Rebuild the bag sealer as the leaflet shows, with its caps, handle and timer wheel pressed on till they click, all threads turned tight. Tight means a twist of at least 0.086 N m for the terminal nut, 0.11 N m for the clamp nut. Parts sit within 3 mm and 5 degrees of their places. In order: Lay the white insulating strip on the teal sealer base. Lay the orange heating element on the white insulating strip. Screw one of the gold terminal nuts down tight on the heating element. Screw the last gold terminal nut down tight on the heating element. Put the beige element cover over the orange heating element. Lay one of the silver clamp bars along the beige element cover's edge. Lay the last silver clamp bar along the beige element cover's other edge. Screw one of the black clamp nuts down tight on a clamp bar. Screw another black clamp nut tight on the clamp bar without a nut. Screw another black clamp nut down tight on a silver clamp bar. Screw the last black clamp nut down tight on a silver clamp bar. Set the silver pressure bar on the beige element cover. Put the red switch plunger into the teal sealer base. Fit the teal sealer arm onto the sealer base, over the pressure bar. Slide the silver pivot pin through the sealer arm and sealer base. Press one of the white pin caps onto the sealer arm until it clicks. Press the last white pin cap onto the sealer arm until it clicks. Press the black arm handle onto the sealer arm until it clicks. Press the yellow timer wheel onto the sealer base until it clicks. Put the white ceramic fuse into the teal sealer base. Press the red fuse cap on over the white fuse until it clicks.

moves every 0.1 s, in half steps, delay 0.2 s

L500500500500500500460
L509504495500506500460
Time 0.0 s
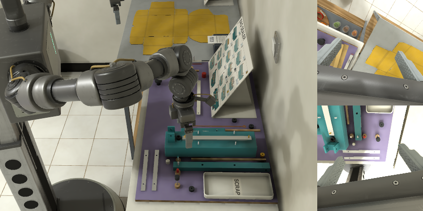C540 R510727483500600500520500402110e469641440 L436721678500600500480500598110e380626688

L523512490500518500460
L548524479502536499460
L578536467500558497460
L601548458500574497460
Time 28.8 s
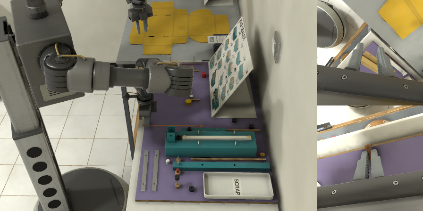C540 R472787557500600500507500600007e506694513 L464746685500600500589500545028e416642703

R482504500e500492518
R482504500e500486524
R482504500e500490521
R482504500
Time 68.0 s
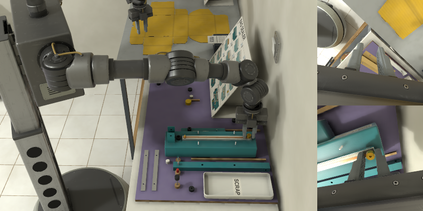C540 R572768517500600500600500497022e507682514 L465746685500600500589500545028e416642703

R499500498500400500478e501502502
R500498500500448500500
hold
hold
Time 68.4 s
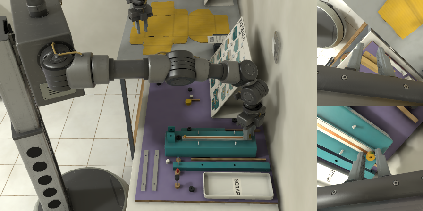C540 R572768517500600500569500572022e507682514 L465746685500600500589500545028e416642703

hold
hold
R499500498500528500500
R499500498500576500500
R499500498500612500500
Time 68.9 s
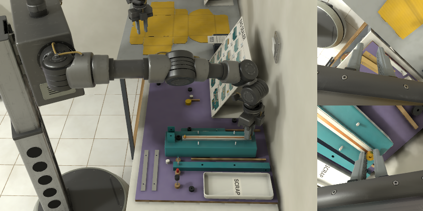C540 R572768517500600500564500577015e507682514 L465746685500600500589500545028e416642703

R499500498500624500500e497526521
R499500498500624500500e500508506
R499500498498626501500e500500500
R499500498498626501500e500498500
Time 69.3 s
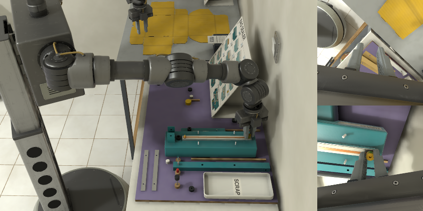C540 R572768518500600500598500521015e506688518 L465746685500600500589500545028e416642703

R499500498500628500500e503498500
R497500500500626500500e501500502
R496500498500626500500e502498499
R496500498500626500500e502498499
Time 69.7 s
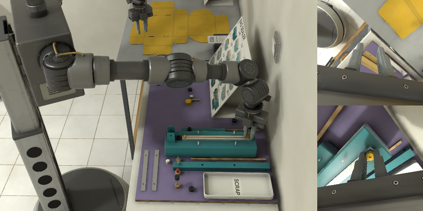C540 R572768518500600500577500436015e506688518 L465746685500600500589500545028e416642703

R496500498500626500500e500504503
R497500500500626500500e500504503
R496500501501626502500
R496500501501600502500e498506504
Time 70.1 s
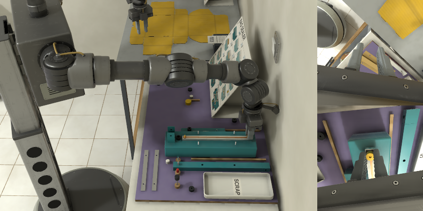C540 R572768517501600500499500400015e506688518 L465746685500600500589500545028e416642703

R496500501500552500500
hold
hold
hold
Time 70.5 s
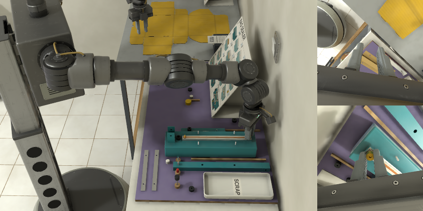C540 R572768517500600500436500423015e506689519 L465746685500600500589500545028e416642703

R496500501501498502510
R496500501501498502507
hold
R498498501
R500498500500474500500
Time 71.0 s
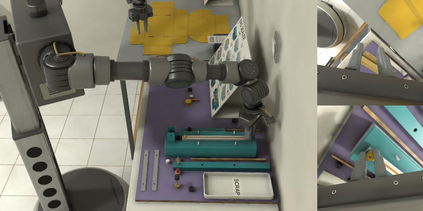C540 R572768517500600500436500423020e506689519 L465746685500600500589500545028e416642703

R500500500500430500500
R500500500500396500500
R500498500500384500500
R499498498500382500500e504476480
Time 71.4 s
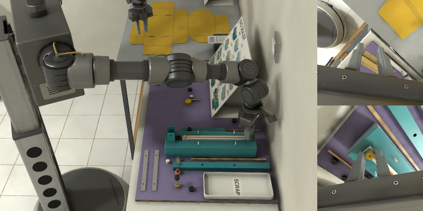C540 R572768517500600500454500411022e506687518 L465746685500600500589500545028e416642703

R499500498500382500500e501492492
R500500500500382500500e499500498
R501498502500382500500e500498500
R500500500500384500500e500500500
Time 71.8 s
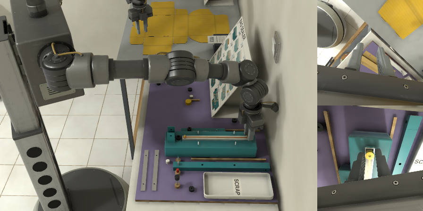C540 R572768517500600500535500406022e507682514 L465746685500600500589500545028e416642703

R500500500500384500500e500500500
R499500498500382500500e501502502
R500500500500380500500e501500502
R498500501500406500478e501500502
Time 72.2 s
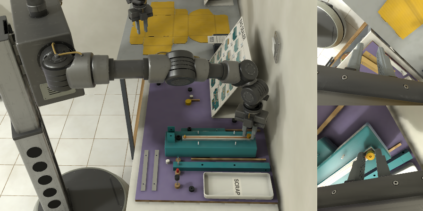C540 R572768517500600500593500462022e507682514 L465746685500600500589500545028e416642703

R500500500500452500500
hold
hold
hold
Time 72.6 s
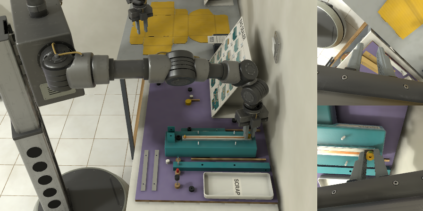C540 R572768517500600500597500525016e507682514 L465746685500600500589500545028e416642703

hold
R499500498500546500500
R499500498500594500500
R497500500498618501500e495528525
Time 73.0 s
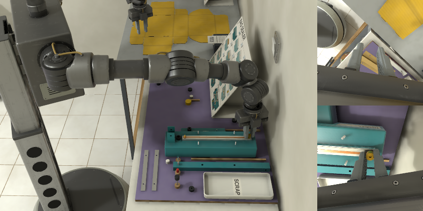C540 R572768517500600500597500523015e507682514 L465746685500600500589500545028e416642703

R497500500498618501500e498514513
R497500500500618500500e500504503
R497500500500618500500e500504503
R497500500500620500500e498502501
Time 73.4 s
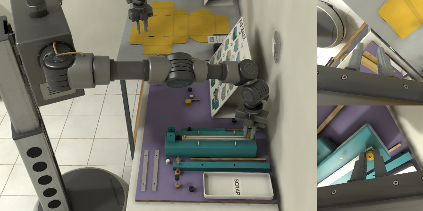C540 R572768517500600500584500446015e506687518 L465746685500600500589500545028e416642703

R497500500500620500500e500500500
R497500500500620500500e500500500
R500500500500620500500e498506504
R500500500500620500500e500506506
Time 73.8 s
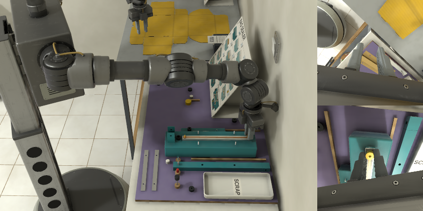C540 R572768517500600500515500401016e506687518 L465746685500600500589500545028e416642703

R500500500500612500500
R500500500500574500500
hold
hold
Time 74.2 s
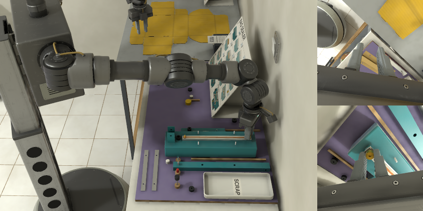C540 R572768518500600500441500420016e506689519 L465746685500600500589500545028e416642703

hold
R499500498500502500510
R499500498500502500506
hold
R500498500
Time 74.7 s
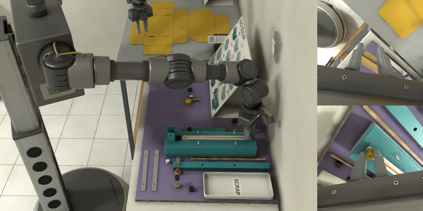C540 R572768517500600500436500423020e506690520 L465746685500600500589500545028e416642703

R500490500
R501476502e505470490
R497454505500490500500e508444482
R491434511500472500500e507428478
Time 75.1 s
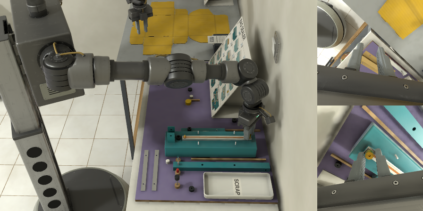C540 R572767517500600500435500424022e506689520 L465746685500600500589500545028e416642703

R481436521500446500505
R473458534500418500500
R469478543500400500500
R467488544501396502500
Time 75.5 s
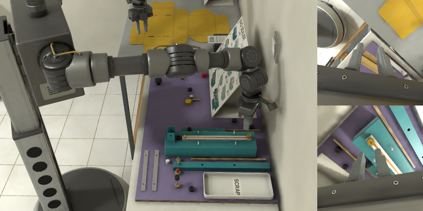C540 R570755521500600500458500409027e507676515 L465746685500600500589500545028e416642703

R467492544501396502500
R464492544500396500500
R464492544500396500500e498478494
R467490544500396500500e498488501
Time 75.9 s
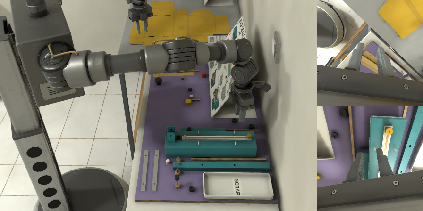C540 R563753530500600500531500405027e507666507 L465746685500600500589500545028e416642703

R467494544498396501500e498488507
R467492544500394500500e498482510
R468492546501394502500e498484513
R467492544501396502500e498486513
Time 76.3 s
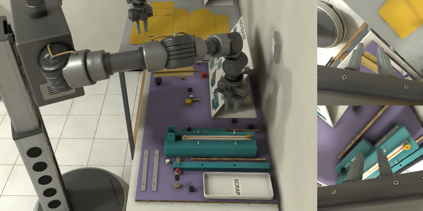C540 R556751539500600499587499451027e507662507 L465746685500600500589500545028e416642703

R465492546500394500500e497486515
R466492543500396500500e497486515
R469492543500396500500e497488518
R469492543500396500500
